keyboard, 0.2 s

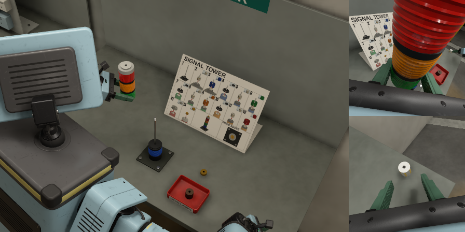R 382 1460 708, 68 71 16, 23 0 -97, 60. L -138 1205 1180, 91 42 7, 8 -1 -100, 56. Base. Camera 1521, 2 75 66, 100 -3 0

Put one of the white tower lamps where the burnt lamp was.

R> d7 f5 w2 L> x8
